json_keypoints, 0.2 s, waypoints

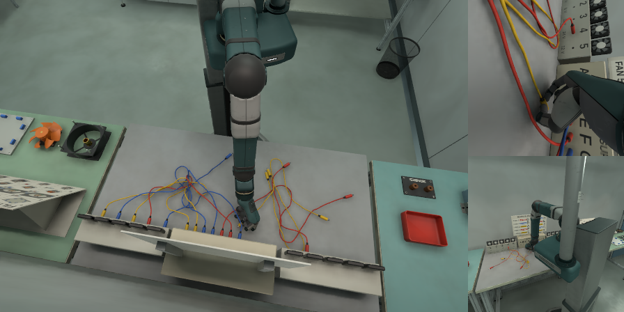R 624 -88 2, 27 -50 -82, 86 51 -3, 1, tips 18 33 107, 20 55 108, 7 44 66. Base. Camera 790 -131 943, -44 6 -90, 17 98 -1
{"arm": {"points": [592.2, -28.5, 100.7, 614.9, -93.9, 2.1, 633.3, -83.0, 1.4], "thumb": [17.8, 32.9, 106.8], "index": [20.3, 54.8, 107.8], "middle": [6.7, 43.7, 65.7]}, "base": [0.0, 0.0, 0.000]}

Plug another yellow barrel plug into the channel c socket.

{"arm": {"points": [591.5, -27.6, 99.1, 614.5, -92.5, 0.3, 631.8, -82.3, -0.4], "thumb": [18.8, 46.9, 98.8], "index": [22.3, 38.8, 98.8], "middle": [6.7, 44.7, 63.7]}, "base": [0.1, 0.0, 0.000]}
